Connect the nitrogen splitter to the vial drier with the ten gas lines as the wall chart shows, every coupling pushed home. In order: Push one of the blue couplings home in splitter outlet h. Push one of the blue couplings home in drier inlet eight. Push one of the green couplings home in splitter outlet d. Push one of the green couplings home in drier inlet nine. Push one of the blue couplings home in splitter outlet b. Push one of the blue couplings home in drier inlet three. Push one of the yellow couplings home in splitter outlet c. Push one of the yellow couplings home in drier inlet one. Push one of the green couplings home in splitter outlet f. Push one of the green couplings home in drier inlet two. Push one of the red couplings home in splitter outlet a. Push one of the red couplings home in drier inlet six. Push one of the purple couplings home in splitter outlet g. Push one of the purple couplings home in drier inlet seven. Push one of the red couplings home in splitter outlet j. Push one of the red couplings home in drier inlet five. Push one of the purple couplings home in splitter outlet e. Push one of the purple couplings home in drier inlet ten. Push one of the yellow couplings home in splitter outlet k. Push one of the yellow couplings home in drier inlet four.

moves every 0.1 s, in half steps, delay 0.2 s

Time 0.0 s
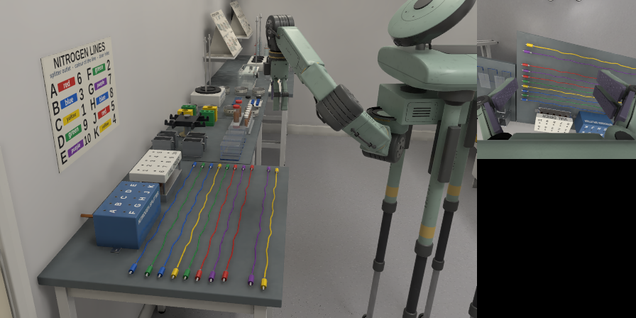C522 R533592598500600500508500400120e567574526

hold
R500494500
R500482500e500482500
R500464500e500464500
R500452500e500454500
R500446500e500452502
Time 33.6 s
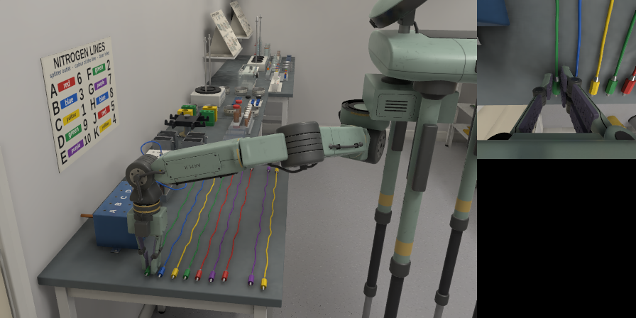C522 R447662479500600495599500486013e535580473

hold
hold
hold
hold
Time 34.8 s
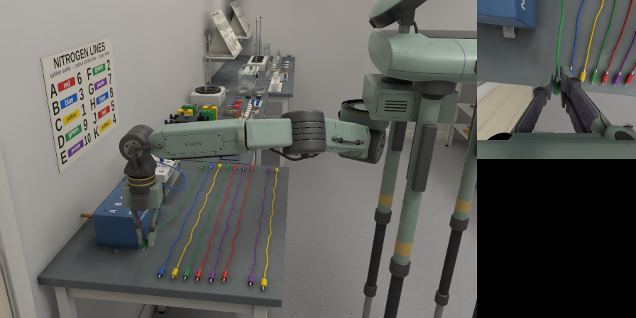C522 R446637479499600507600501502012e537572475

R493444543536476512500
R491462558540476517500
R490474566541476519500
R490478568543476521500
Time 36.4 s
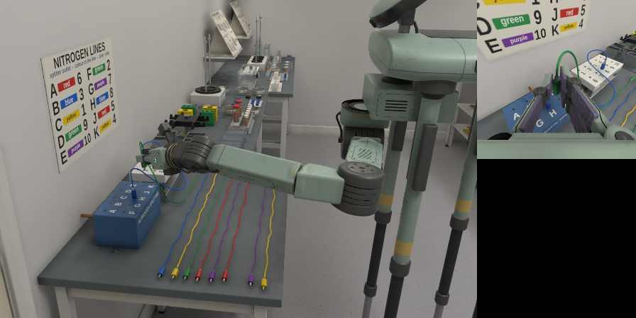C522 R436609530428524565567503574012e563597455

R432516536515456520500
R440528523508454515500
R459540509503452508500
R478552501500454502500e430458555
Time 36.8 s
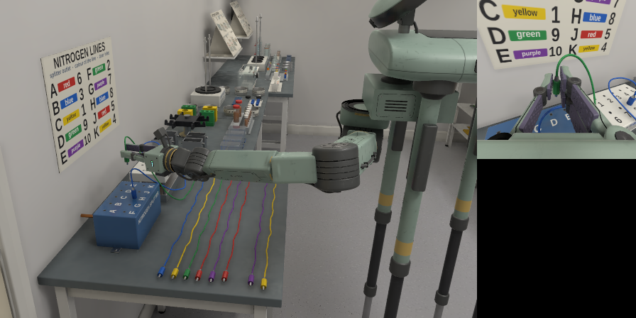C522 R422613538409505542542500591012e548581464

R494560497498462498500e444496539
R498564496498472496500
R500554498498484498500
R500542500500492498500
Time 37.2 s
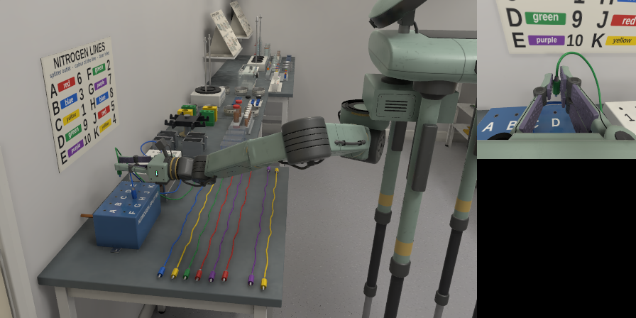C522 R419624538401505516516500599012e536578473

R500524498
R500508500500500500500
hold
hold
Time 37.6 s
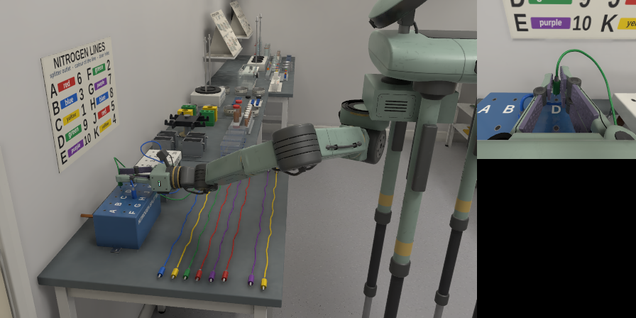C522 R419630538401505512512500599012e534582474

hold
R500508500
R500516502
R500520502
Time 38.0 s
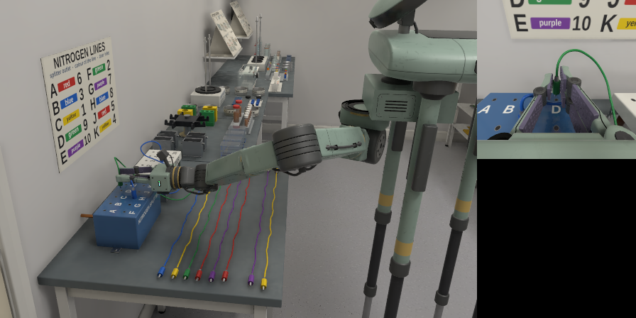C522 R419630538401505512512500599012e533582474

R500520500
R500524500
R500534500
R500544500
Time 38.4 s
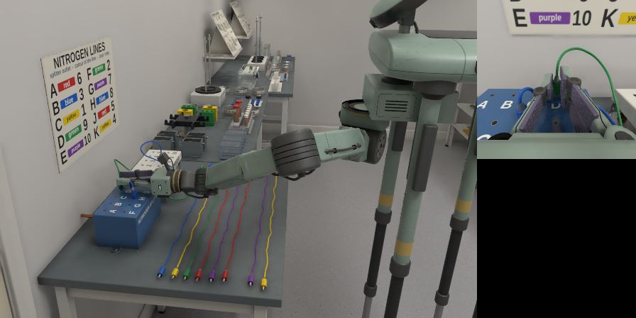C522 R419633538401504512512500599012e533585473

R498554500
R498550500
R498546500
R498528500
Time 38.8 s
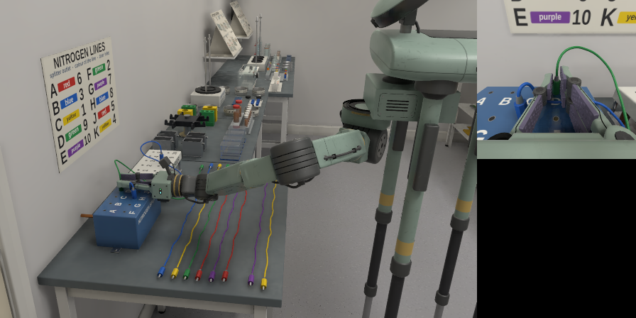C522 R419635538401500512512500599012e532590473

R500510500
R500502500e503466506
R500498500
hold
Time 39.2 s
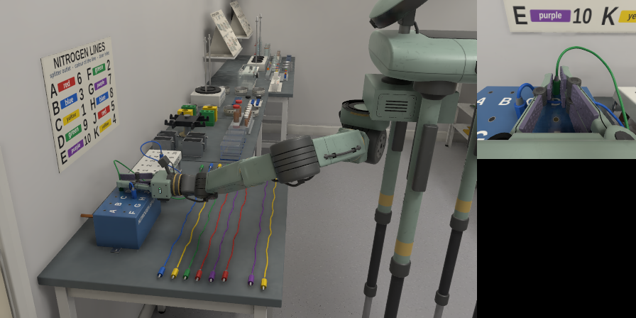C522 R419634538401504512512500599012e533587473

hold
R502498502500500500510
hold
hold
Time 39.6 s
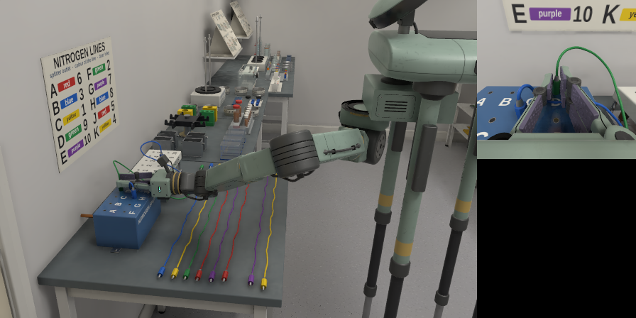C522 R419634538401505512512500599012e532585474

hold
R500502498
hold
hold
hold
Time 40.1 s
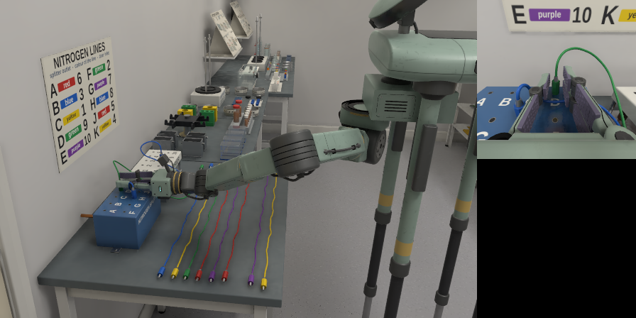C522 R419634538401505512512500599022e533585473

R516498498
R534494496
R554484494
R566472494500498498500
R569462502501494494500e544468481
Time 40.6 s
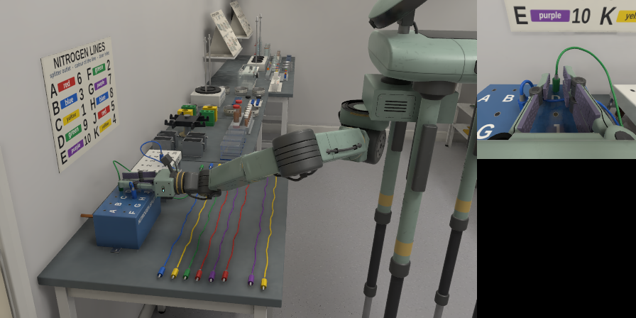C522 R424633538401505512512500599022e537583471

R564458514505488489500e533470488
R552466534508480481500e501474508
R542476549509472475500e467492524
R531488561510468469500e439504542
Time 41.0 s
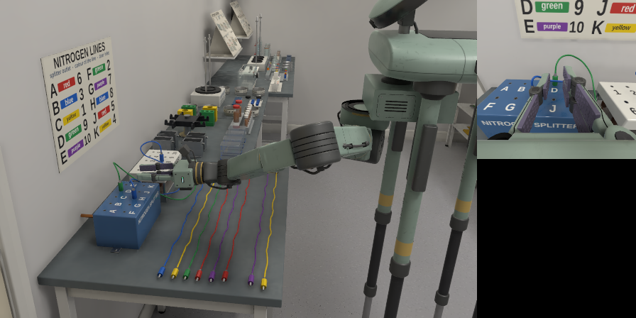C522 R438626538401511506506497600022e543576469

R528496567512464464500e419496564
R526496569512464464500
R526494569512462464500
R526494569514462462500
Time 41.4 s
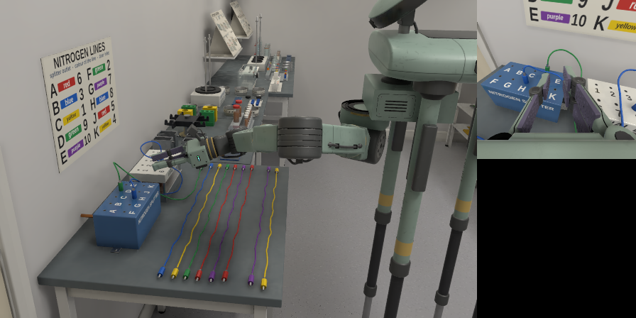C522 R445623551407534485481491598022e528575481

R527494573514462462500
R527494571512462462500e438490604
R526496569512462464500e450486603
R527498573514464468500e456498600
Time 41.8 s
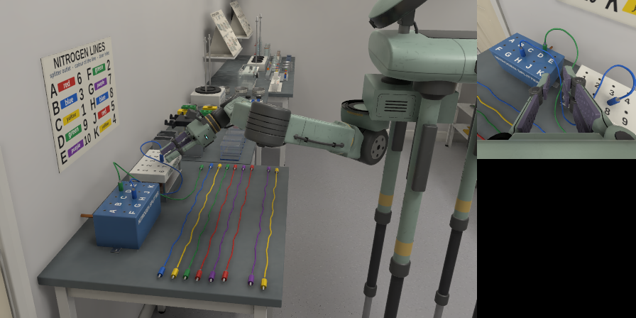C522 R451622566427559466453492588022e513574502

R526504580519464472500e465498595
R523512588523462475500e473496594
R522516596528460479500e475506594
R520522602528460483500e482504589
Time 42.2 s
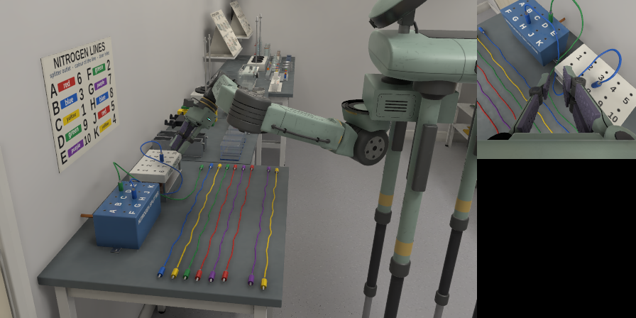C522 R456622581453578458430496571022e506572522

R518526601529462486500e487510580
R518524601531462488500e487524572
R519526605533460488500e486536570
R516526603531460488500e491538561
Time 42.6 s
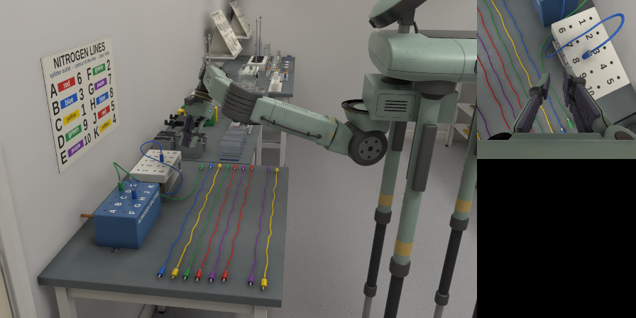C522 R461627603476590465412495546022e503576541

R519528605533460488500e492540563
R515532593531464490500e495538543
R513542577529468490500e495538525
R509556555530474494500
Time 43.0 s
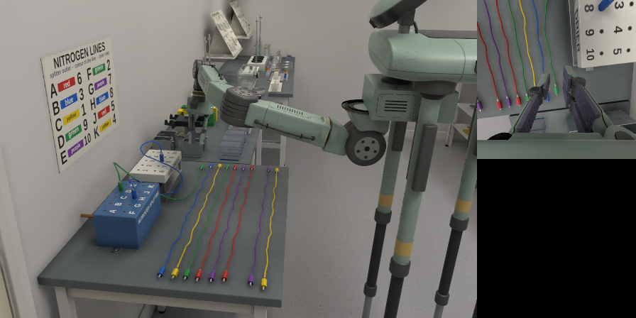C522 R465632625494598481402497517022e501584554

R504564532526478497500
R499560512520486500500
R498550504516492500500
R500530500510496501500
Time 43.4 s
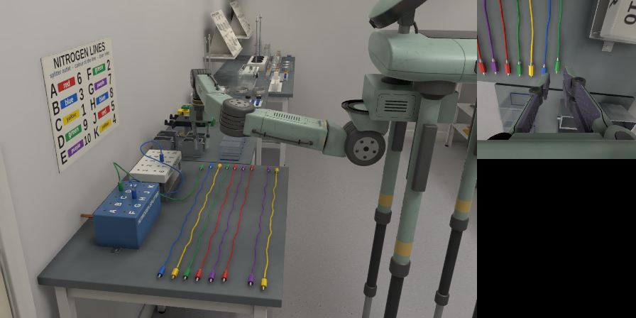C522 R467644635500600499400500498022e500593551

hold
hold
hold
R496510486500514500500
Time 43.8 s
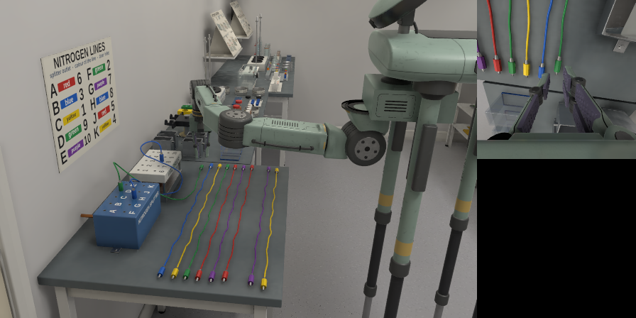C522 R467649636500600505400500495022e499596548

R493522475500526500500e499508474
R493534475500528500500e499514474
R498540482500524500500e498520484
R499544492e499522492
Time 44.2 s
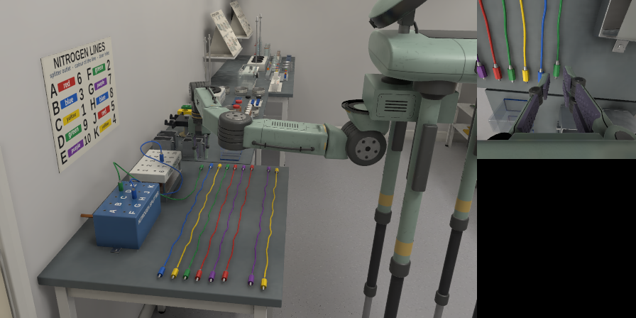C522 R466652632500600505400500507022e499598545

R498540498500504500500e497520494
R500528498e498514502
R500516498
hold
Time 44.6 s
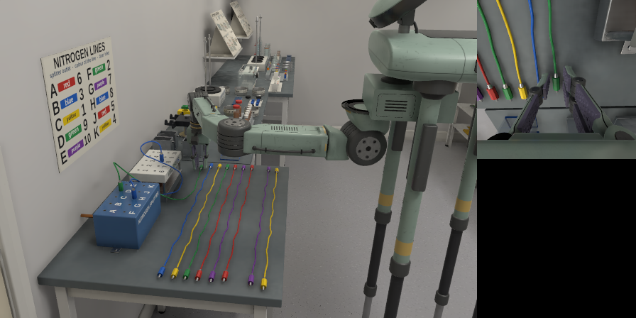C522 R466661631501600505401500515022e499602543

hold
R500504500500500500478
hold
hold
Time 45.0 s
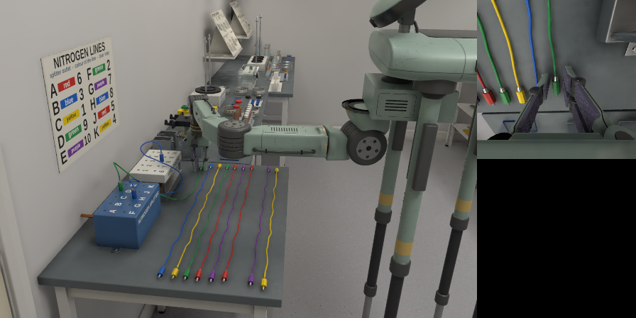C522 R466662631500600505401500515022e498602543

hold
hold
hold
hold
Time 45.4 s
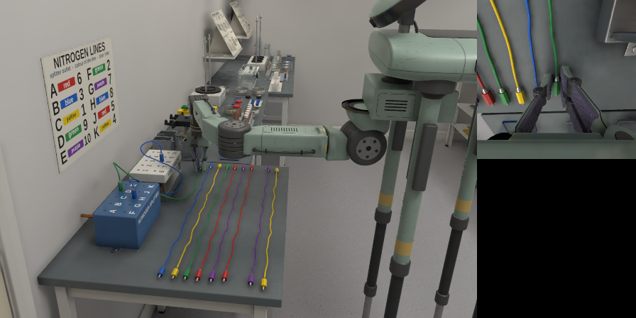C522 R466662631500600505401499515013e498602543

hold
hold
hold
R502482498498500498500
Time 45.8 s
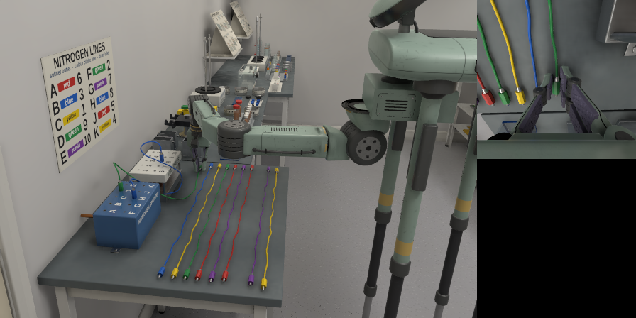C522 R466662631500600505401499515012e498602543

R501458494494500499500
R499430488484500502500
R497416478476502505500e506436530
R496408468471510510500e509426527
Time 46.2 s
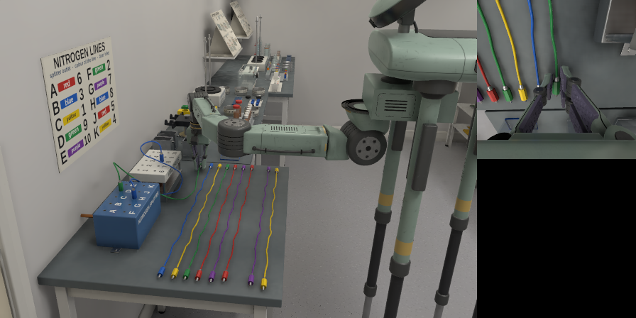C522 R466656630500600502401500515012e499598545

R495410458467520512500e512430519
R494422452467530514500e513438507
R494432446468538516500e513442490
R493438444470540516500e514446480
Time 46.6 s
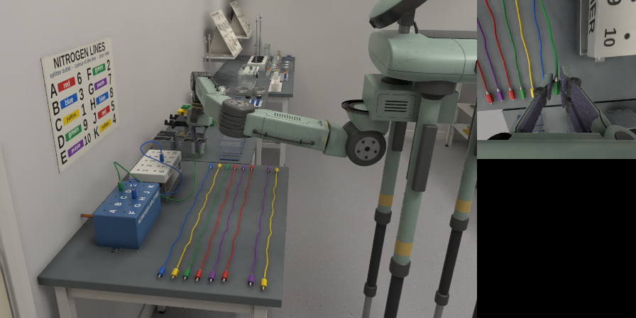C522 R465637622492598482404497526012e501583549

R494436446470542516500
R494436446470544516500
R494438448470542516500
R490442451470542520500
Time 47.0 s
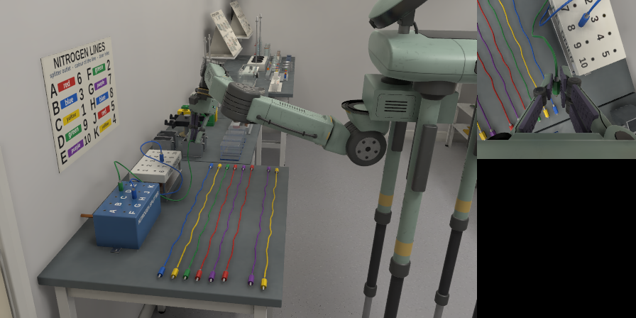C522 R463624611472590467417494555012e504572543

R487450459472540521500e524450461
R481464472477538525500e522456465
R474478483480536531500e517472470
R467492494484534534500e502504469
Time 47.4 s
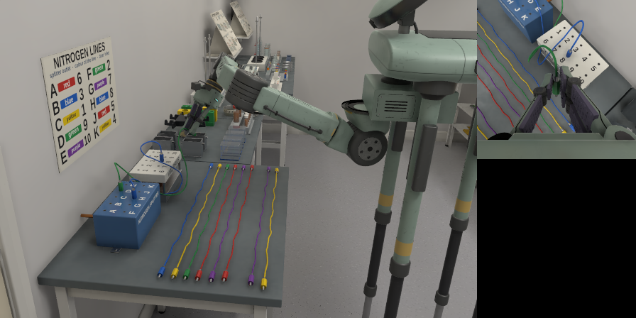C522 R461612601448576462438497578012e508562535

R462500503486534538500e490532467
R461502507487534540500e488536465
R461502507487536542500e491534463
R463500507487534540500e493532461
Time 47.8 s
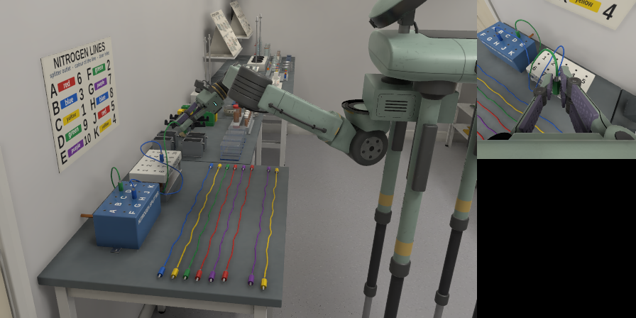C522 R453611600422555471461494592012e508566528

R464502506487534540500e495536458
R464506506488534538500e497540456
R466514506490534537500
R474528505492530531500
